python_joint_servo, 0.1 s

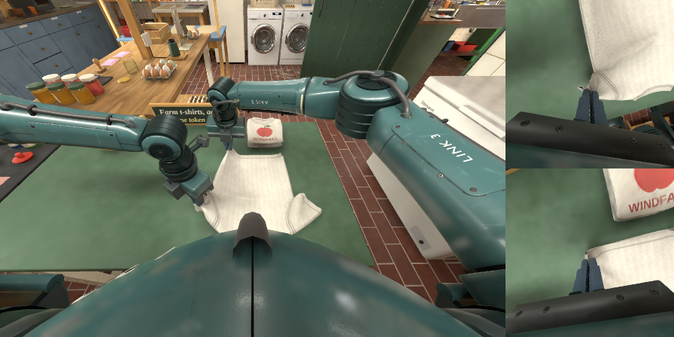R joints 92 -5 -104 60 -90 71 66, 546 83 73, 19 6 -98, 0 -100 -6, 3. L joints 100 45 -109 130 88 -76 50, 328 144 82, 0 0 -100, -56 -83 0, 4. Torso joints 371. Base. Head 0 50. Camera 106 0 474, 64 0 -77, 0 -100 0
right.servo_j([1.604, -0.084, -1.813, 1.041, -1.565, 1.244, 1.151])
right.gripper.move(0.003)
left.servo_j([1.753, 0.780, -1.904, 2.275, 1.536, -1.327, 0.880])
left.gripper.move(0.004)
torso.move(0.371)
base.move(0.000, 0.000, 0.000)
head.move(-0.001, 0.872)

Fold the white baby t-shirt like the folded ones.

right.servo_j([1.568, -0.118, -1.824, 0.999, -1.589, 1.201, 1.156])
right.gripper.move(0.005)
left.servo_j([1.715, 0.804, -1.941, 2.269, 1.474, -1.308, 0.850])
left.gripper.move(0.000)
